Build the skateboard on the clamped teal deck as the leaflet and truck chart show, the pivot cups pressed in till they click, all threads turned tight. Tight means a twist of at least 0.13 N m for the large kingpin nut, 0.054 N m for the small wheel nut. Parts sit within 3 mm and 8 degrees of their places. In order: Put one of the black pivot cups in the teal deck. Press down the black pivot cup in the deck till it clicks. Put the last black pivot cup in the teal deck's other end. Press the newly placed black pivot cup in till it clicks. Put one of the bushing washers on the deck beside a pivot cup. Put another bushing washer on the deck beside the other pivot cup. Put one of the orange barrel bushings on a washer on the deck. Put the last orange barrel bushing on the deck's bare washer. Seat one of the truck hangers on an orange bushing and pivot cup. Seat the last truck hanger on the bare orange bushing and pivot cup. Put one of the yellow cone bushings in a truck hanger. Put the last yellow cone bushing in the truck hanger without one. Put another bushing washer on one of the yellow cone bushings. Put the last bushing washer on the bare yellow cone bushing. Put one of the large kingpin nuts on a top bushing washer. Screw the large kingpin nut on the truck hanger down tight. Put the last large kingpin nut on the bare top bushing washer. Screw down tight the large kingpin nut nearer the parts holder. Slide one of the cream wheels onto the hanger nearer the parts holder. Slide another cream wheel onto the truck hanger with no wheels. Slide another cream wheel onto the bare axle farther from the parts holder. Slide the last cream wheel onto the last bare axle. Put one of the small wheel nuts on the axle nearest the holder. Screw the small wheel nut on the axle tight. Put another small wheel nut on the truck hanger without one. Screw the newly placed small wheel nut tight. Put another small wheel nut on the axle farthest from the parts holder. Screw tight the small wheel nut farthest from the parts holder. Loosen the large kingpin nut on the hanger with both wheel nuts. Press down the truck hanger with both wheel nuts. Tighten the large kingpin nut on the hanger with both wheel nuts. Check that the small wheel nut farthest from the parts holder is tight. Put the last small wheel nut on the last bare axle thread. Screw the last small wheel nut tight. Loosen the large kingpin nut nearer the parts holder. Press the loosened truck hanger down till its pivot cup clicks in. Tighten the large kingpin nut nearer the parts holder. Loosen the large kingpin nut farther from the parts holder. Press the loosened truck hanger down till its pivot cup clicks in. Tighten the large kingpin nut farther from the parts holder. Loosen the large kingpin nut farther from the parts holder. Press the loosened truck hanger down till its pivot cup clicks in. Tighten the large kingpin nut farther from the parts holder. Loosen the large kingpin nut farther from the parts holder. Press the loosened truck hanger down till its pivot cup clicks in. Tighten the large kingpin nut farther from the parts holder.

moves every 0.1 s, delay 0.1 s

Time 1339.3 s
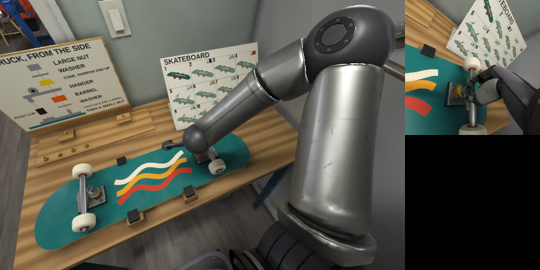C551 R499628339500600500516500599005t509527604i515550605m505538552r492536547e544527307 E475552

R500499499500507500500
hold
hold
hold
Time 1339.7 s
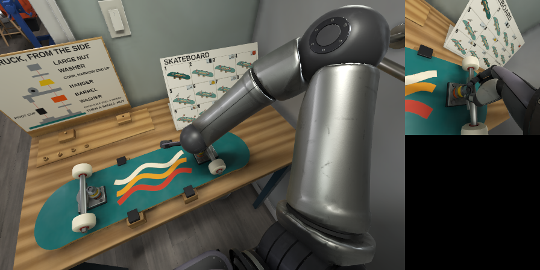C551 R499628339500600500522500598005t508527604i515550605m505538552r492536547e543527307 E475552

hold
hold
R500499499500497499500t511516495i501485494
R500499499500492499500t500501500i500499500
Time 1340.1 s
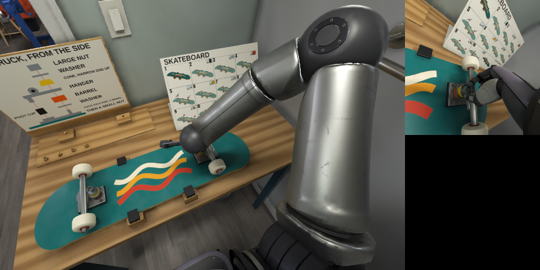C551 R499628339500600500523500597005t508527603i515550605m505538552r492536547e543527307 E475552

R501499499499488500500t500498500i500502500
R501499499499486500500t501497500i500503500
R500498498500486500500t502497500i500504500
R499498498500488500500t502493500i499507500m500499502r500499502
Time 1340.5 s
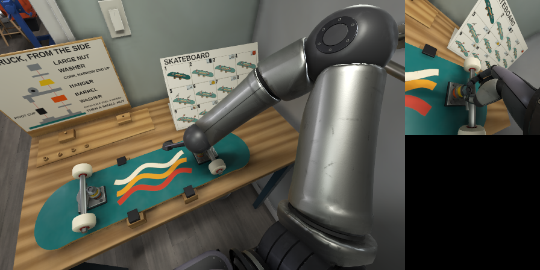C551 R499628340500600500511500599008t507524604i515552605m505538552r492536547e545527307 E475552

R499498498500492500500t503494500i498507500m500499506r500499504
Rt503496501i498504500m500499507r500499504
Rt503499501m500499506r500499505
R499499500i499500500m500500505r500499505
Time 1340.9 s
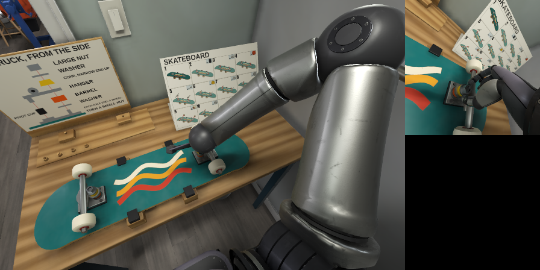C551 R499627339500600500500500600017t510518604i514559605m505537557r492535550e548526306 E475552

Rt502501500
hold
R499493499t501493500i500508500r500500501
R499481499t500484500i500517500
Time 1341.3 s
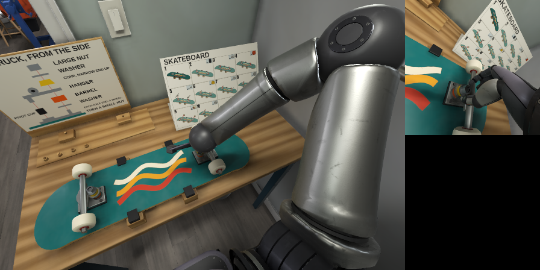C551 R499627340500600499500501600017t512519604i513559605m505537562r492534555e548526306 E475552

R501473497500503500500t500480500i500520500
R503474495501509500500
R507482490500518500500
R511491486500528500500
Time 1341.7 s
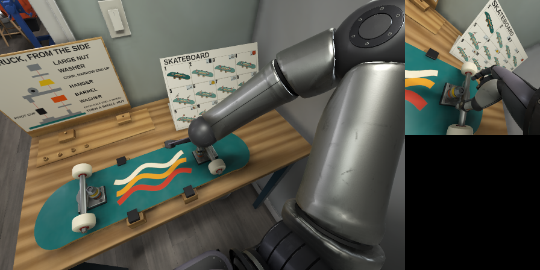C551 R499620339500600500503500600044t512501605i513579606m505537562r492534555e549522301 E475552

R514496483500535500500e487495499
R516499481500539499500
R516500480500540499500
R516499480500540499500
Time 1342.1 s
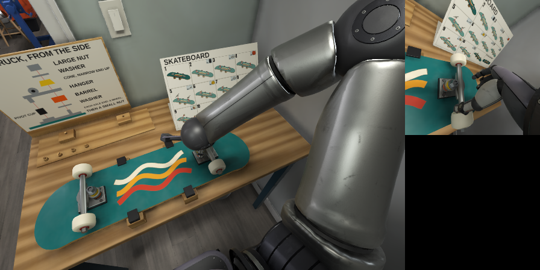C551 R504618334499600500538500592048t512498604i513580605m505537562r492534555e546520300 E475552

R516499481500539500500
R517499481500539500500
R516501481500538500500
R515503482500536499500
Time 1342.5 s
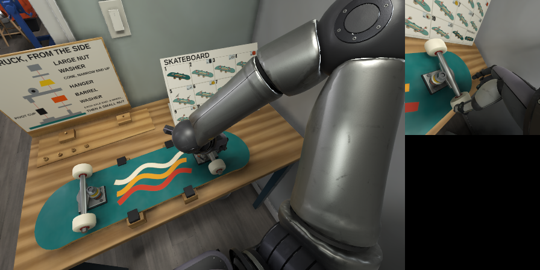C551 R510618328499600500575500566048t512498604i513580605m505537562r492534555e542520300 E475552

R511504486499528499500
R506503492499517499500
R502501496
hold
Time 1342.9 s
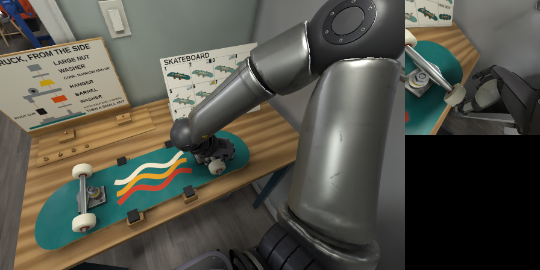C551 R514620323500600499593500536048t512498604i513580605m505537562r492534555e540521302 E475552

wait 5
R499500500
hold
hold
hold
R499511497
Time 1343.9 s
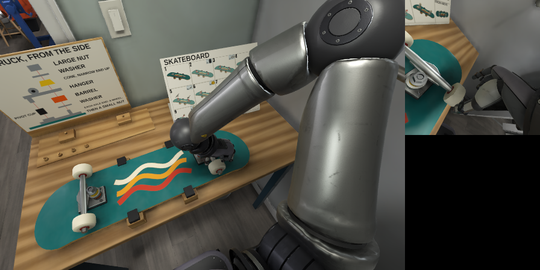C551 R514620323500600499594500535048t512498604i513580605m505537562r492534555e540521302 E475552

R499522496
R499527496
R500525498
R501517500
